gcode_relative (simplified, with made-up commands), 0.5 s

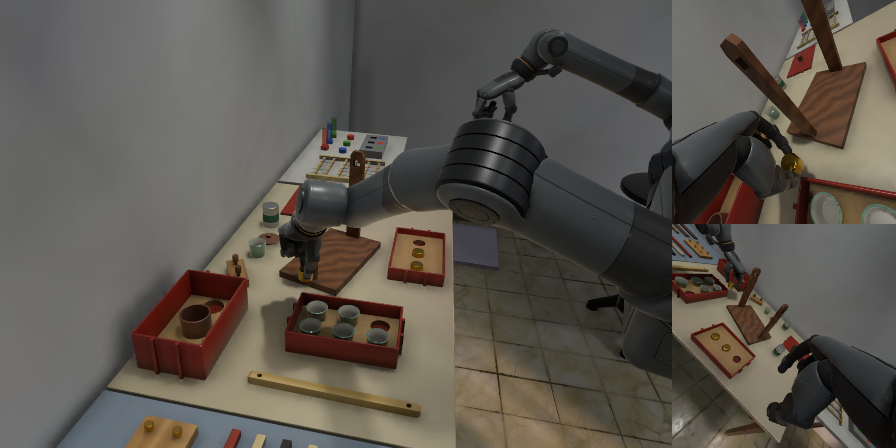R 480 -420 305, 0 -1 -100, 88 48 -1, 28, tips 17 15 123, 26 76 125, 6 43 74, -13 40 67. L 688 113 103, 1 -1 -100, -82 57 -1, 12, tips 16 -26 123, 25 -65 124, 6 -45 64, -13 -42 57. Base. Camera 239 816 636, 42 -78 -46, -87 -49 4

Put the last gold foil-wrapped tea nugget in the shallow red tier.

T1 G91 G1 X0.0 Y0.0 Z0.0 A0.0 B0.0 C0.0 S28.2
T2 G91 G1 X-82.4 Y-75.8 Z14.2 A0.0 B-0.3 C-13.9 S0.0
